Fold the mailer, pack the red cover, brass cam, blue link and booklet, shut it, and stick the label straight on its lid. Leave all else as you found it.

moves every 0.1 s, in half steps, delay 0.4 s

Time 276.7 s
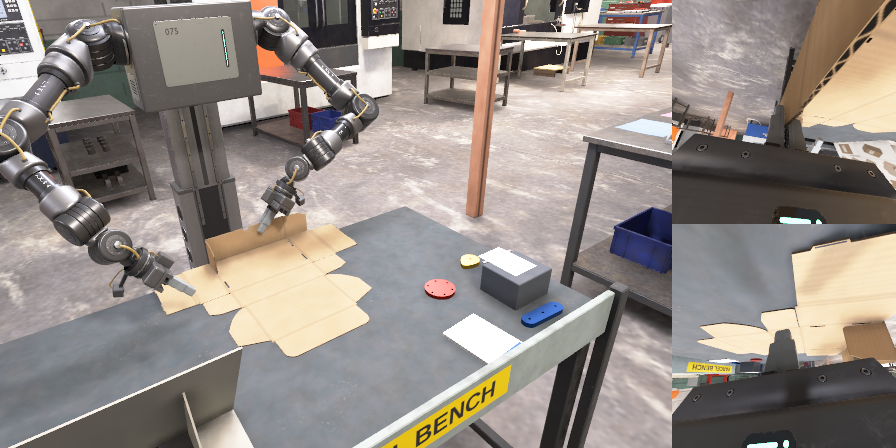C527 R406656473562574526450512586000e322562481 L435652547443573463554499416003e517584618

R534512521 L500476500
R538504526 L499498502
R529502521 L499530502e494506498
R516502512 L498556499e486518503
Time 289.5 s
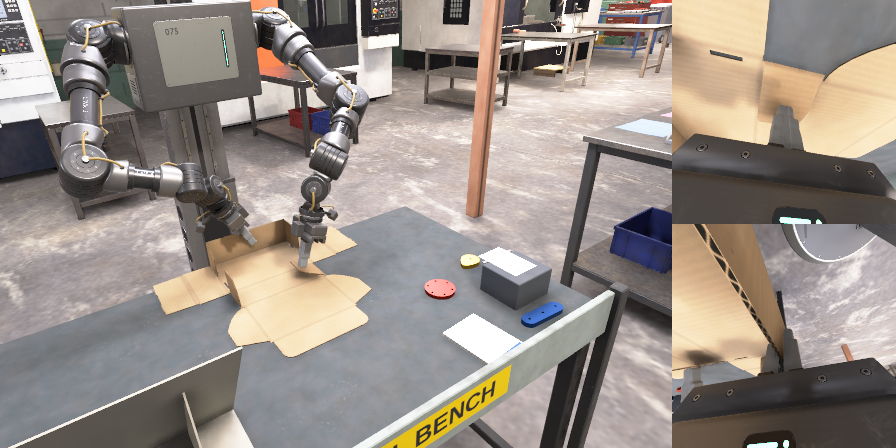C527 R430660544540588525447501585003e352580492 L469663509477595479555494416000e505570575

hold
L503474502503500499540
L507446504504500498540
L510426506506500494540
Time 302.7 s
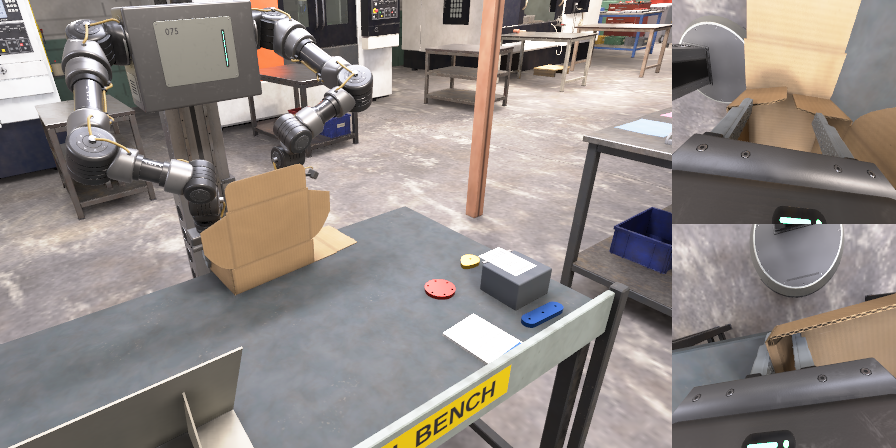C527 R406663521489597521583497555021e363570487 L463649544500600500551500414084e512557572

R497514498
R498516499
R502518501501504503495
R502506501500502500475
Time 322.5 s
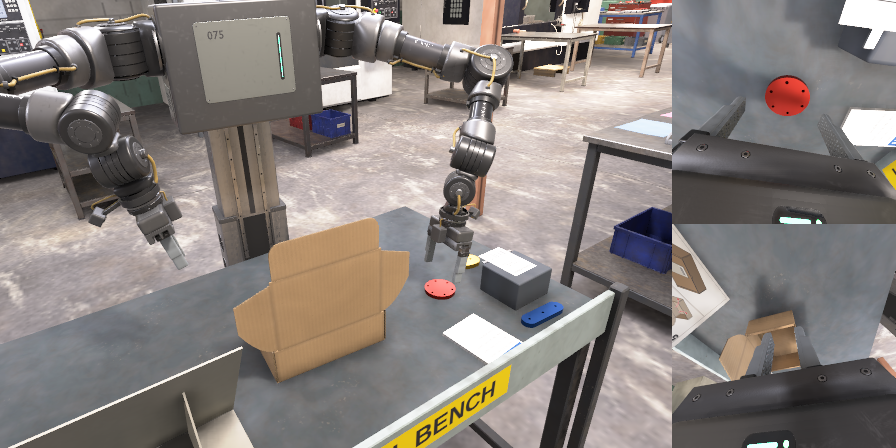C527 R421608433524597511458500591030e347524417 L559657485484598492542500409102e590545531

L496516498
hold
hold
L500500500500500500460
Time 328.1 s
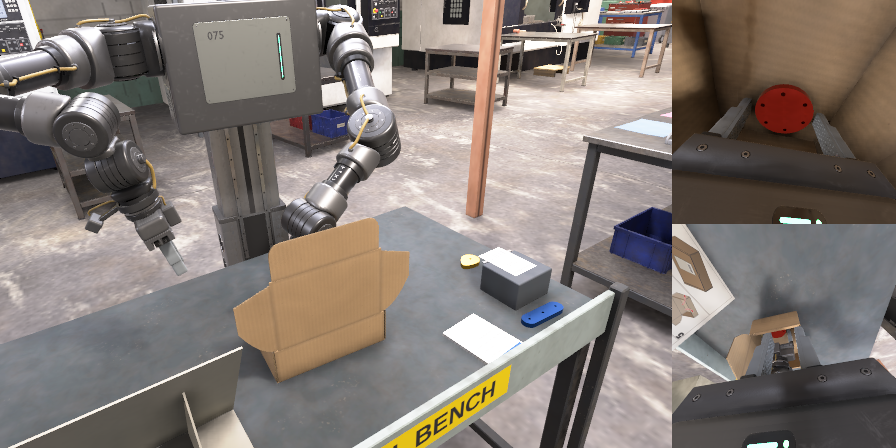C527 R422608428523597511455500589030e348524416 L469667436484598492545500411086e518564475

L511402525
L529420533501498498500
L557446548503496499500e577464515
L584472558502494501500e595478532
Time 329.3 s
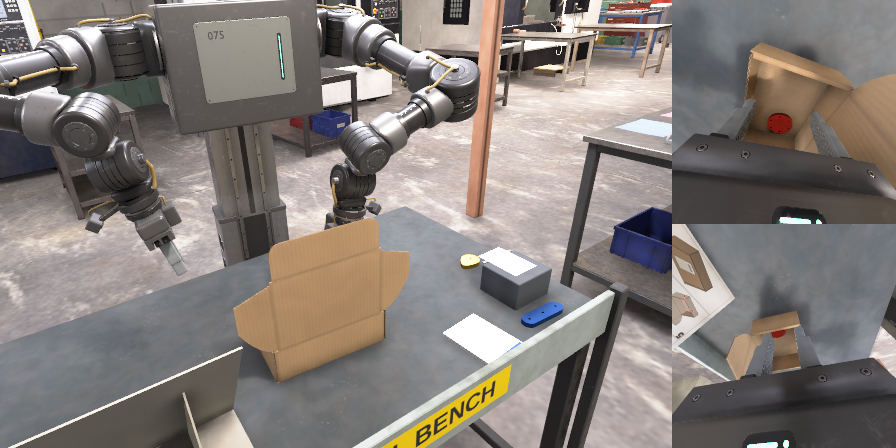C527 R422608428523597512455500589030e348524416 L500636460485598490554500416076e560545486

L606504570500490500500
L608504571500492500500
L608506571500492500500e545476617
L606506570501492498500
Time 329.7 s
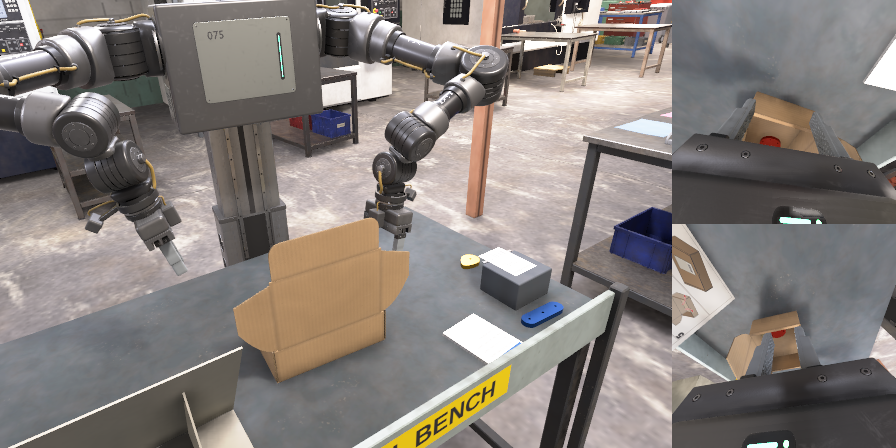C527 R422608428523597512455500589030e348524416 L523636475486598489559500419076e580542507

L605506568500490500500
L608508571502490501500
L608508571500492500500
L607508569500492500500
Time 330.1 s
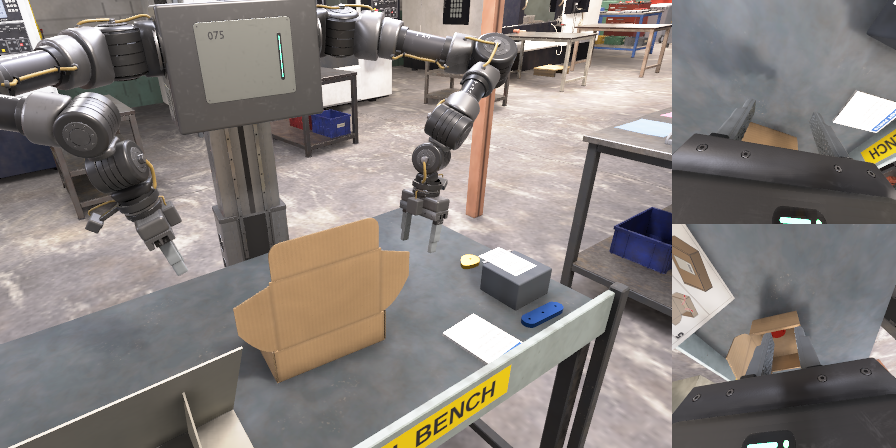C527 R422608428523597511455500589030e348524416 L547637490487598488564500423076e592538533

L602516566500492500500
L586532557500492500500e497494545
L562566542e497514507
L533590524501498498500e496536476
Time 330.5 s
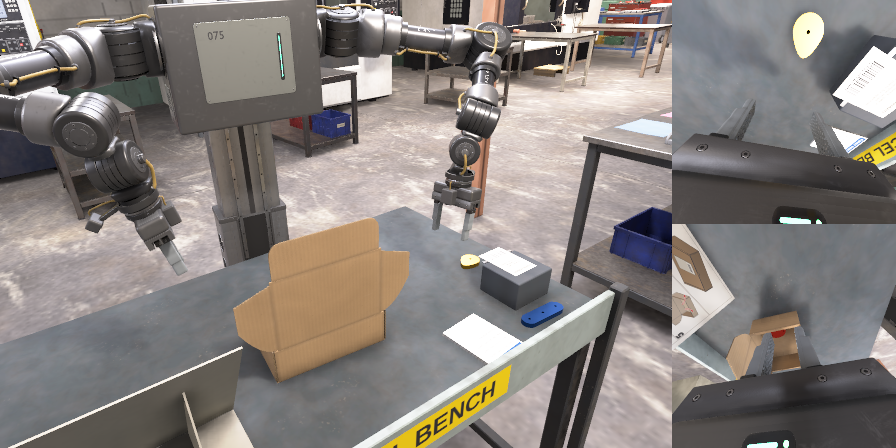C527 R422608428523597511455500589030e348524416 L567639503487598488568500427076e596534557

L513566510
hold
L497502501
hold
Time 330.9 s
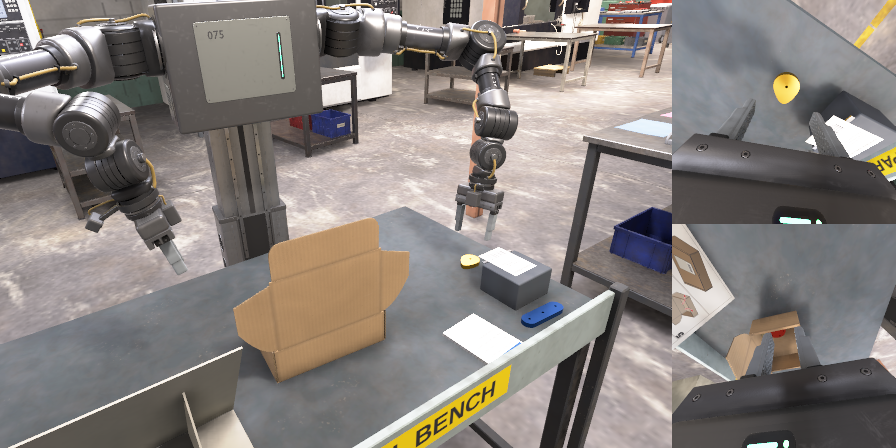C527 R422608429523597511455500589030e348524416 L586649516487598487572500431076e596533567

hold
hold
L494524493500492500500
L489546491500486500500
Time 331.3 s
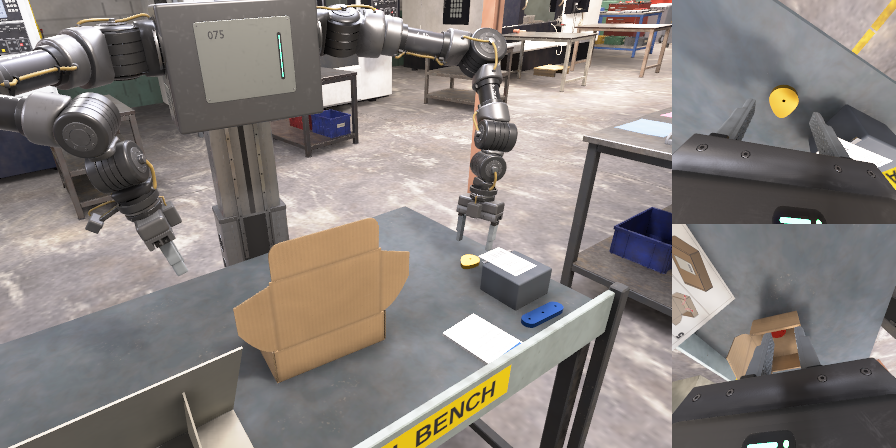C527 R422608428523597511455500589030e348524416 L587655517488598488572500431076e596537564

L488546492500490500500
L492538494500494500500
L495530496
L497526497
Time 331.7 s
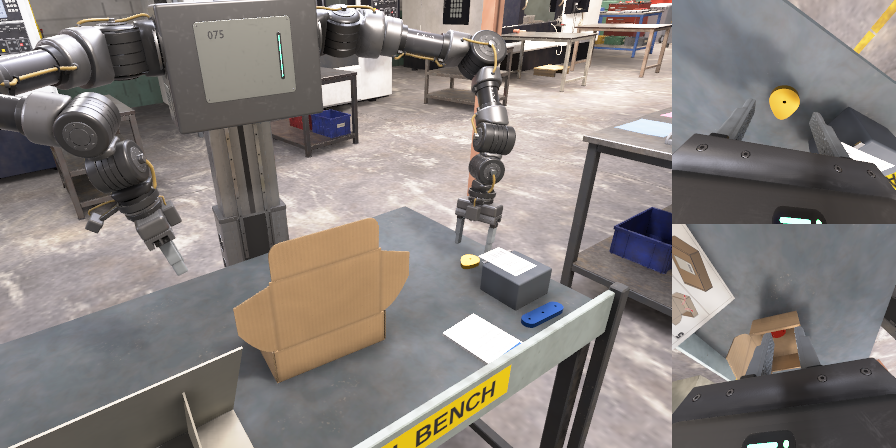C527 R422608428523597511455500589030e348524416 L586659516488598487575500433076e595539563

L499516497
hold
hold
hold
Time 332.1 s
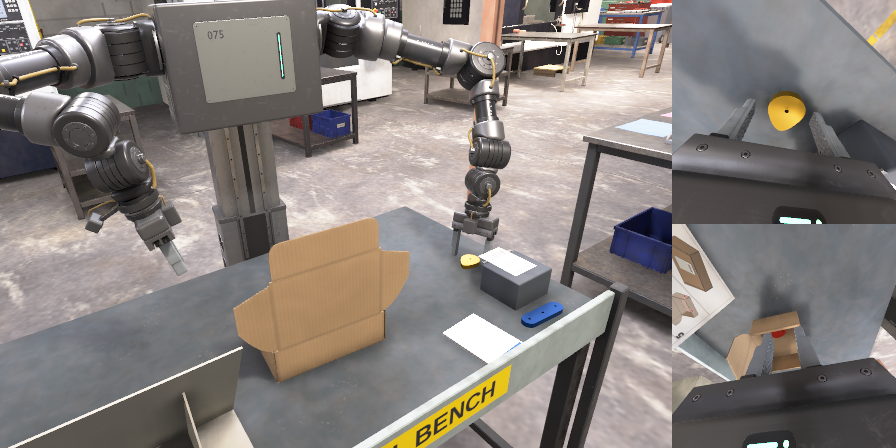C527 R422608428523597511455500589030e348524416 L585667515489598487577500437076e594545558

L500500500498500499460
L500500500498500499460
L499500502500500500460
L503500499500500500460
L500500500500500500460
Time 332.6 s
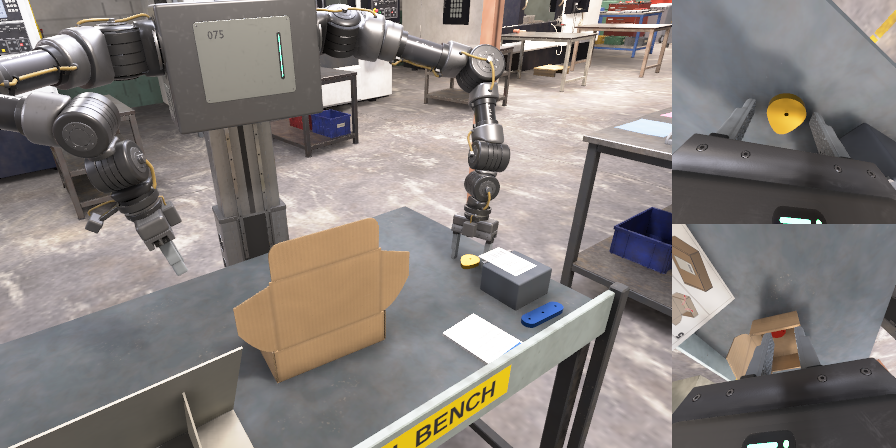C527 R422608428523597511455500589030e348524416 L584668515489598487577500437076e593546557

L500500500500500500490
L500488500500500500490
L500466500500500500490
L501440498
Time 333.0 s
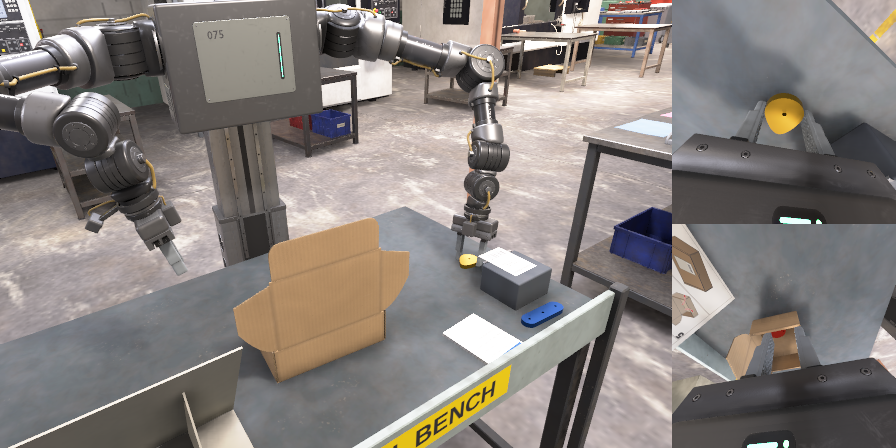C527 R422608428523597511455500589030e348524416 L584668515489598486577500437049e593546558

L500418500
L499404502
L499394502e508440541
L498416499
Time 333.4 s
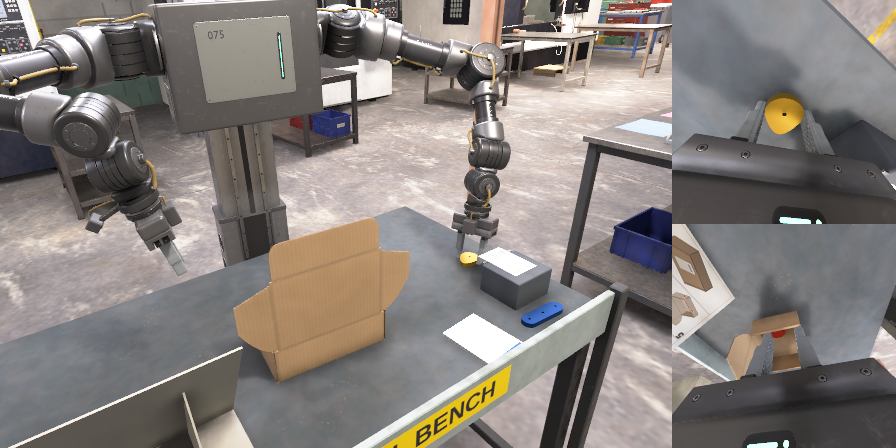C527 R422608428523597511455500589030e348524416 L584665515489598486577500437049e594544559

L498458499
hold
hold
hold
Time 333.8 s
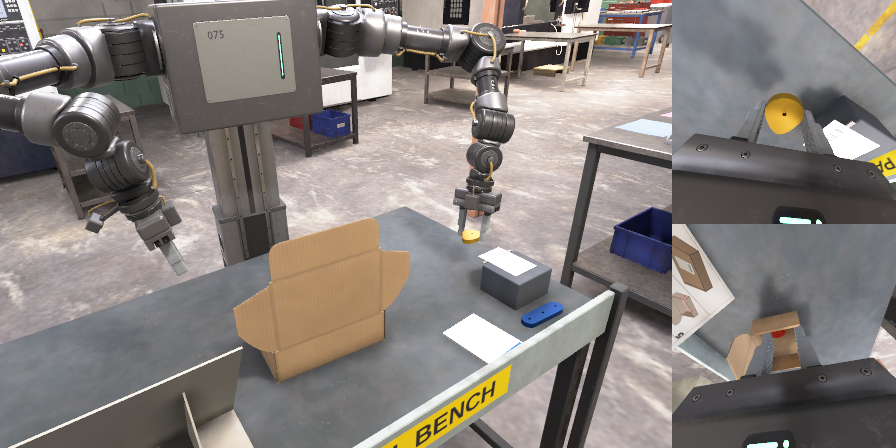C527 R422608428523597511455500589030e348524416 L585646515489598486577499437049e596533568

hold
L454494470500506500500
L411490440500512500500
L392488424501514498500
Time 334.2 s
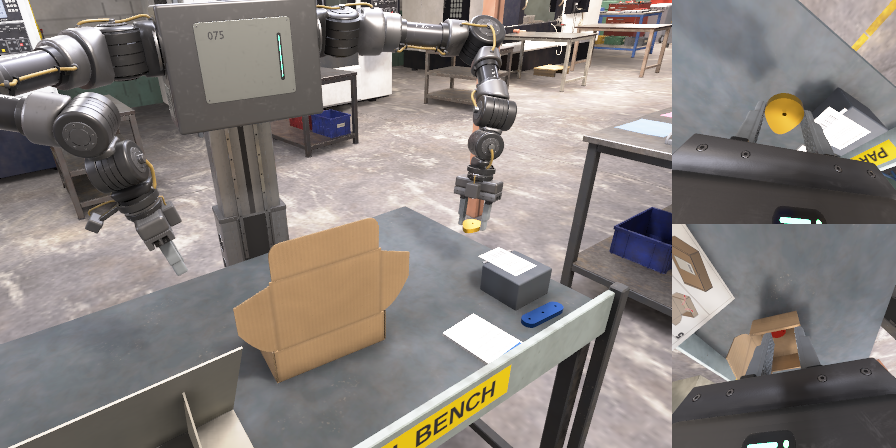C527 R422608428523597511455500589030e348524416 L584640515489598486577500437049e596530570

L392488424500514500500
L392488424499514502500e490518392
L394488428499514502500
L394490430500514500500
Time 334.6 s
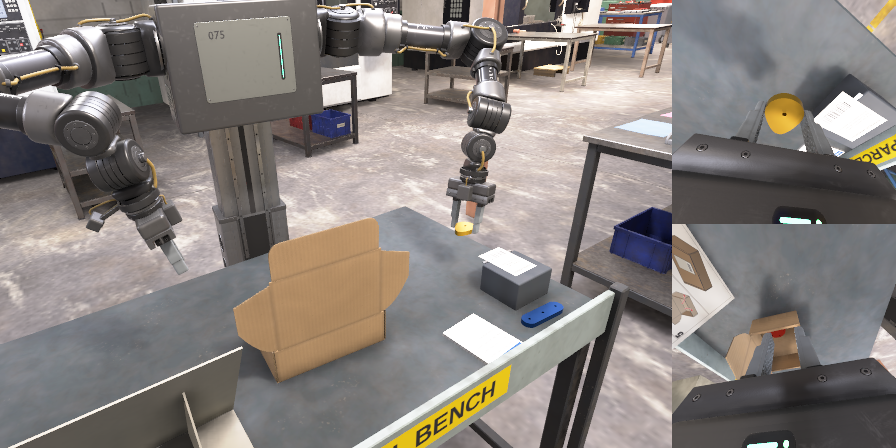C527 R422608429523597511455500589030e348524416 L576640509488598487575500433049e597532564

L394492430500514500500
L393494427500514500500e453518376
L393496425500514500500e443514375
L394498428500514500500e433516382
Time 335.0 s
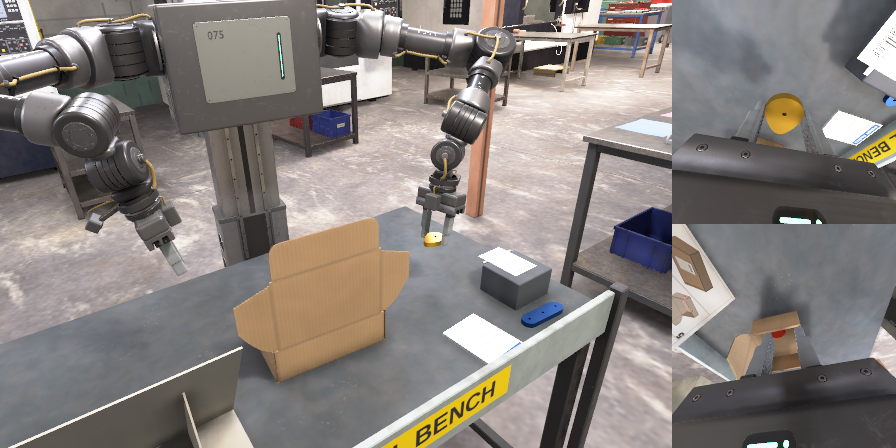C527 R422608428523597511455500589030e348524416 L553637493487598488567500426049e595536542

L393498427499514502500e427514390
L393498427500514500500e416514394
L396500429498512499500e410510402
L405510435498512499500
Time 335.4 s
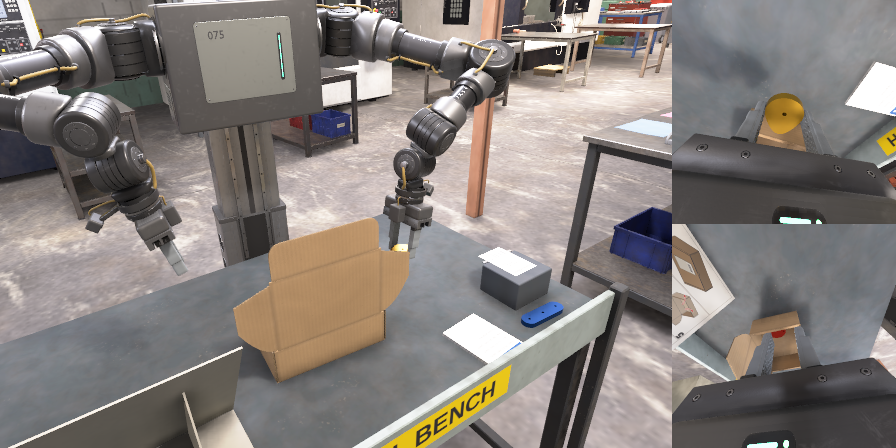C527 R422608428523597511455500589030e348524416 L533637479486598489560500420049e585541516

L420522439499510502500
L447542452499508502500
L472562465
L493578477498502499500
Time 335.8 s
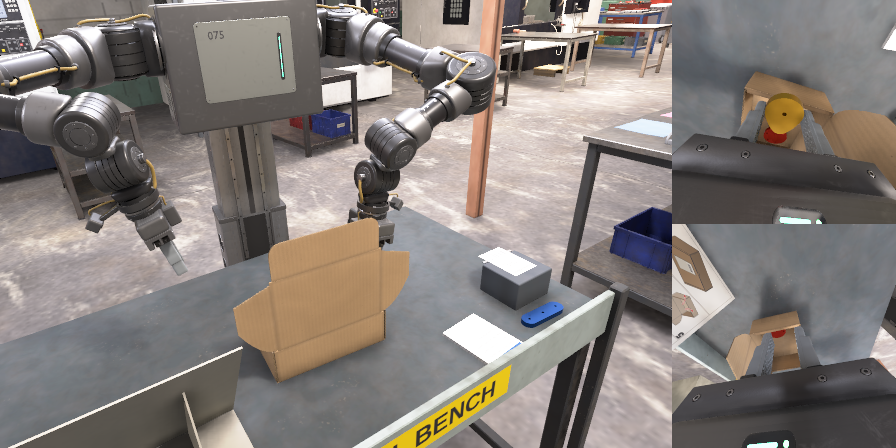C527 R422608428523597511455500589030e348524416 L507637462485599491551500414049e567544493

L505584485
L509572491e478538505
L506556496
L503544499
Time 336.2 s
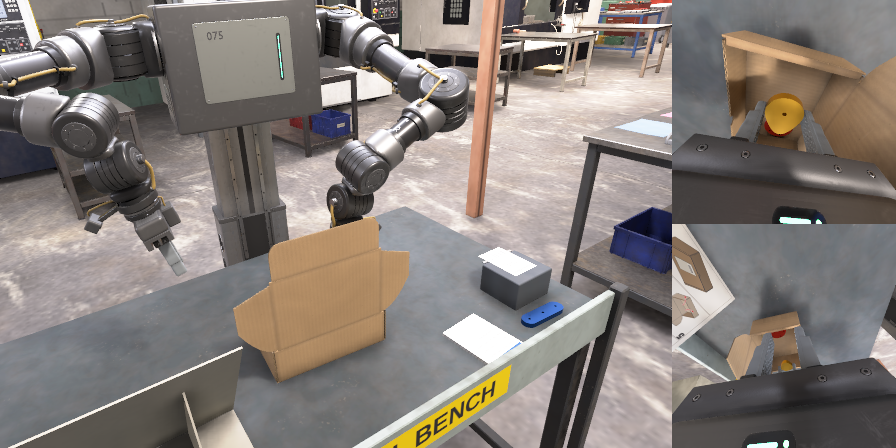C527 R422609428523597511455500589030e348524416 L495644452484598492546500411049e553551484

L502536501
L504520502
L502506501500500500514
L502500501500500500511
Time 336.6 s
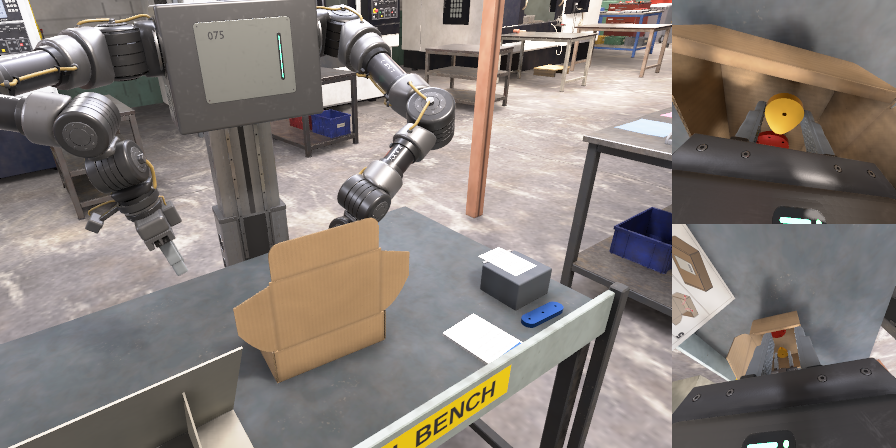C527 R422608428523597511455500589030e348524416 L495662448485598492545500411049e547559484

hold
hold
hold
hold
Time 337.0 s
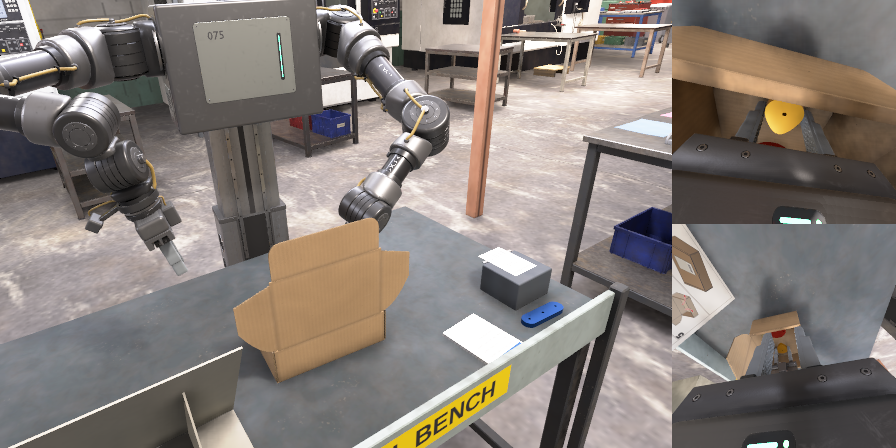C527 R422608428523597511455500589030e348524416 L495667448485598492545500411049e545563485

L500496500
L499472502
L498444504
L496416509
L494400517500500500494e533438491
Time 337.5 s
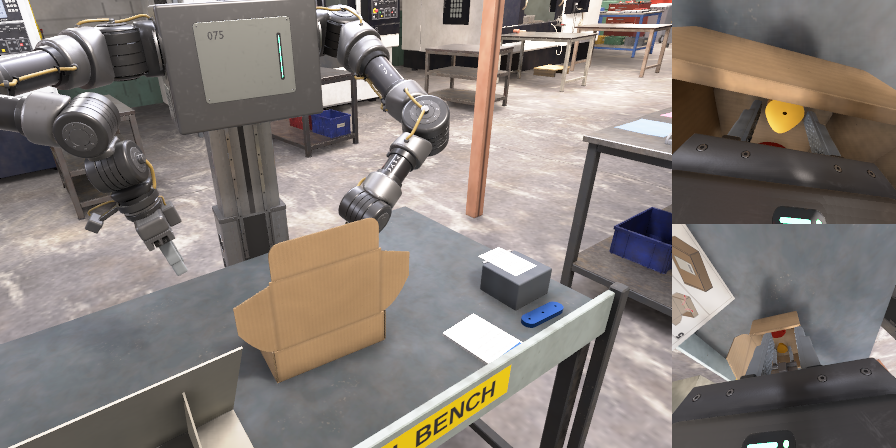C527 R422608428523597511455500589030e348524416 L495667448484598492545500411060e546563485

L508398526e539432496
L527410532503500499500
L556432541503502497500
L581450548503502497500
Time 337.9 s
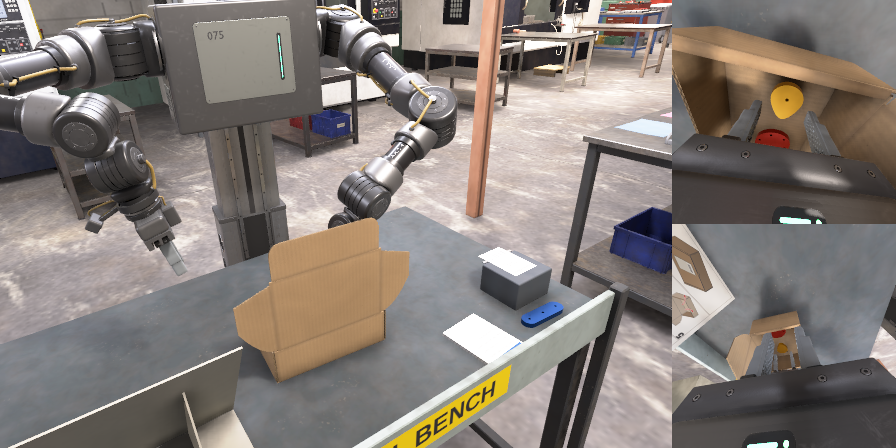C527 R422608428523597512455500589030e348524416 L495656449484598492545499411060e550557485

L602464555503502497500
L610472557504502495500e579460569
L614474554504502495500e575460576
L611474546504502495500e567462579
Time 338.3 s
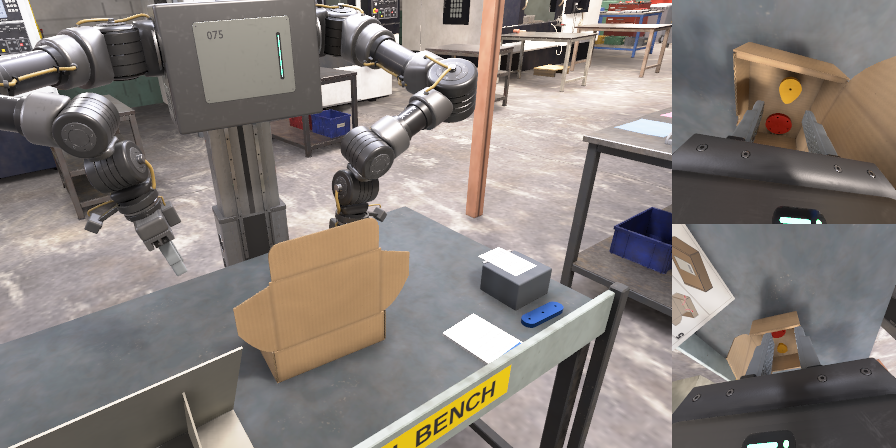C527 R422608428523597512455500589030e348524416 L500637455486599492545499411054e560544487

L613476532502502495500e557464577
L616478515502502495500e545466566
L619482499e532472554
L621482485502500495500e522472539
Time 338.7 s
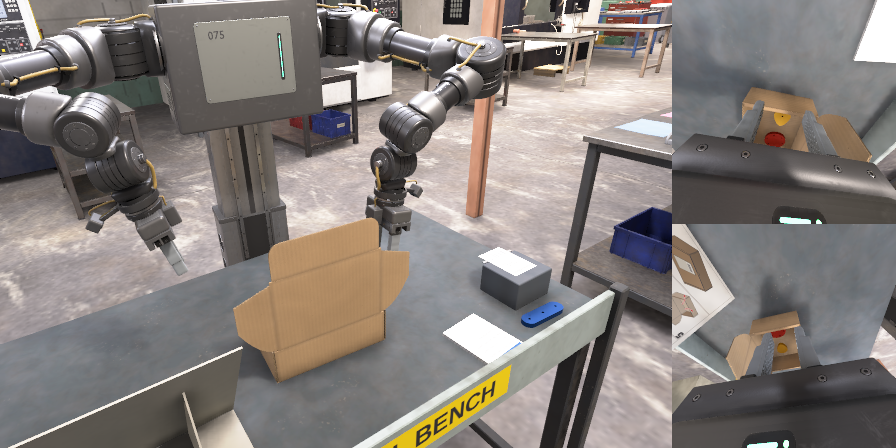C527 R422608428523597511455500589030e348524416 L523630467488599494544500410054e577535501

L623482475502502495500e513474524
L621484467502502495500e505480504
L620484464502502495500e499484493
L622484463502500495500e493484481
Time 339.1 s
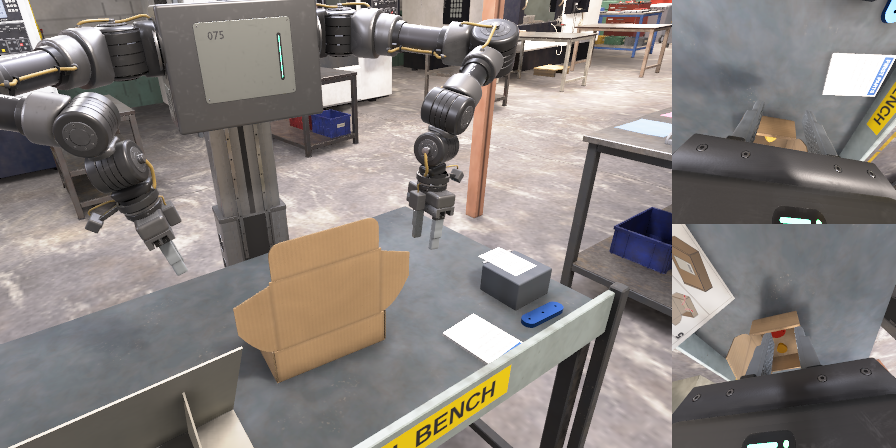C527 R422608428523597511455500589030e348524416 L548625471491600496543500410054e588528516

L622486463502500495500
L622486463501502494500
L620486464501502492500
L612486467
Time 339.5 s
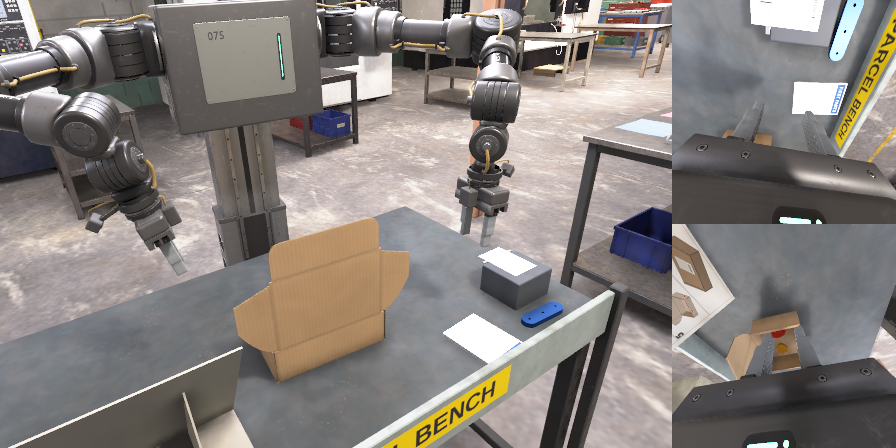C527 R422608428523597511455500589030e348524416 L571622466494600497542500409054e589524519

L570490477e466502449
L526496490500500496500
hold
L499500502
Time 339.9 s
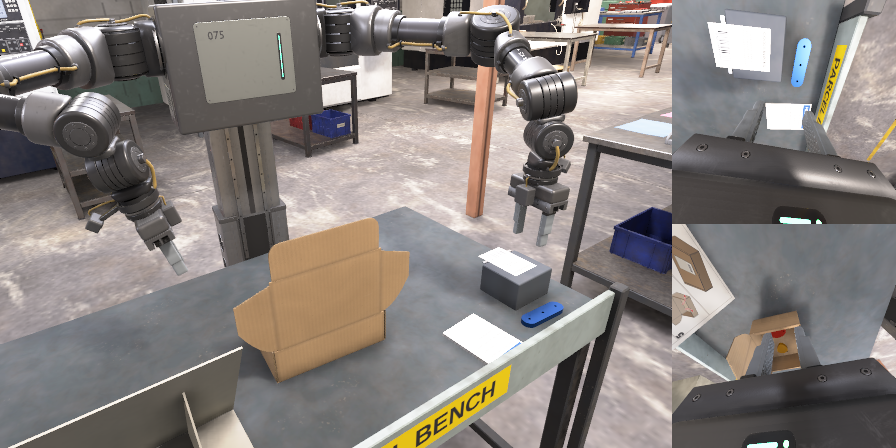C527 R422608428523597511455500589030e348524416 L601618457498600499541500409054e585522510

hold
R500506500e500504500 L501508498e499508497
R501520498e499518497 L499520497e498520499
R501536498e499534497 L498534499e498534499
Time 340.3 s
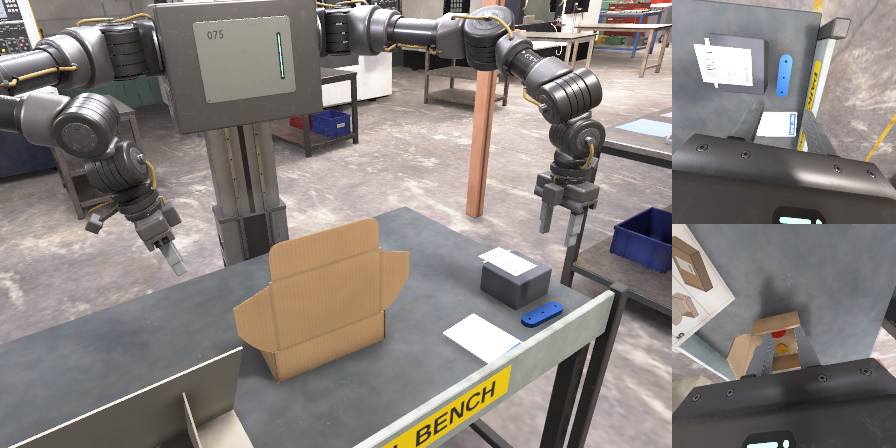C527 R422609428523597512455500589030e348524416 L610617454500600500540500409054e581523504

R500544500e500540500 L500544500e499540497
R500540500e500536500 L500540500e499538497
R499534502e498534499 L499536502e499536497
R500524500e500524500 L500526500e500526500
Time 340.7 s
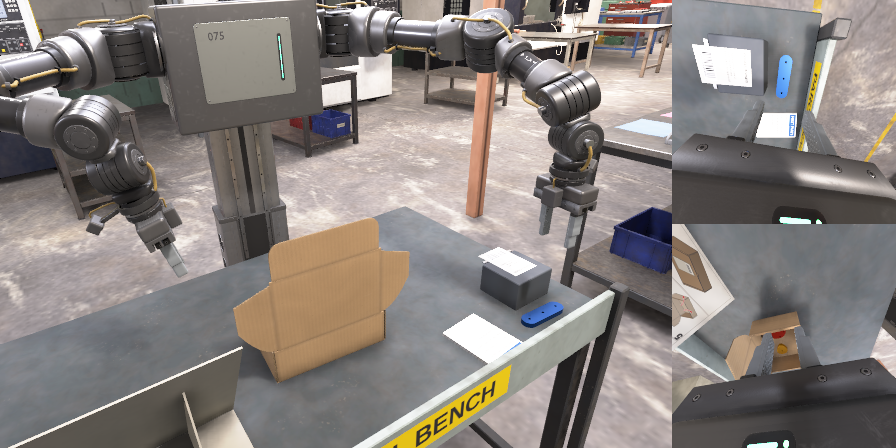C527 R422610428523597511455500589030e348525416 L610619454500600499540499409054e581525504

R500526500e500526500 L500528500e501528498
R500530500e498534499 L498530499e500530500
R500532500e500534500 L498532499e500534500
R500532500e498532499 L500532500e501532498
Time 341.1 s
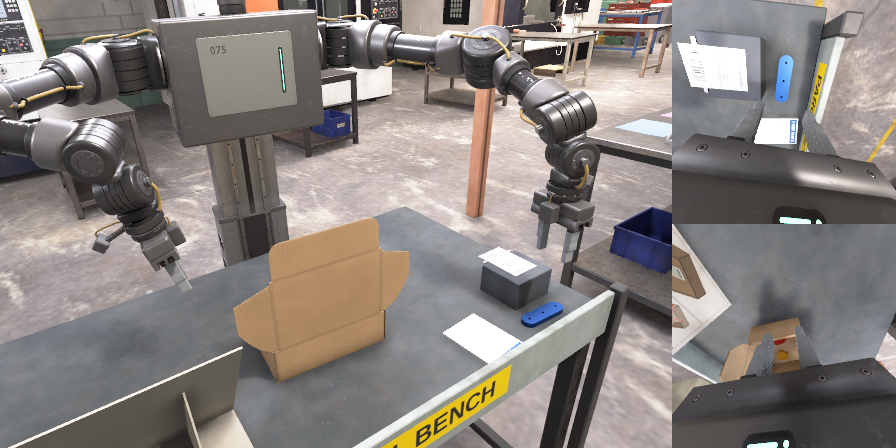C527 R422619428523597512455500589030e348533416 L610628454500600499541499409054e580533503

R500532500e499532497 L501532503e500532500
R499528502e498530499 L499528502e501528498
R500522500e500522500 L500522500e500522500
R500524500e499524497 L500524500e500524500
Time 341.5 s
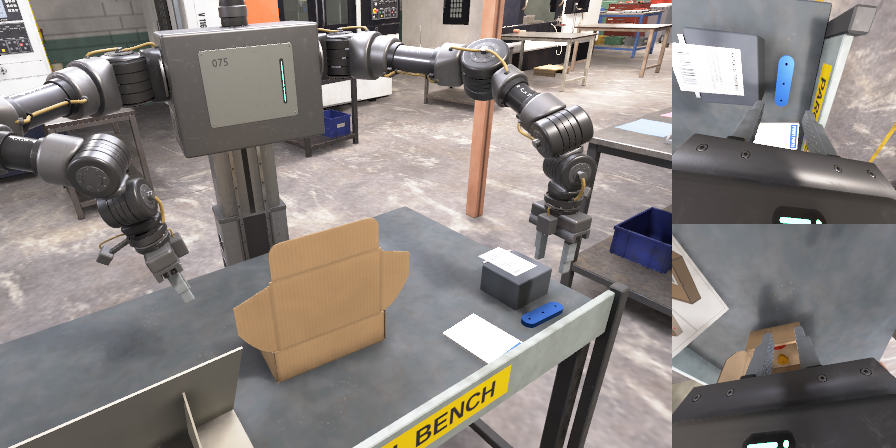C527 R422625428523597512455500589030e348540416 L610634454500600499540499409054e580539503

R500528500e500528500 L500526500e502528501
R500530500e498532499 L500530500e500532500
R500528500e498530499 L500528500e500530500
R500518500e498520499 L500518500e502522501
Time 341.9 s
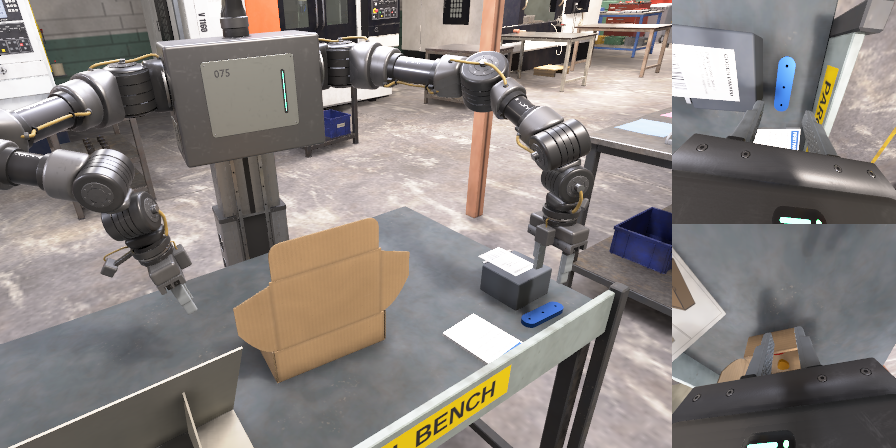C527 R422631428523597511455500589030e348546416 L610640454500600500541499409054e580545503

Re498508499 Le504508502
R499500502 L499500502
hold
hold
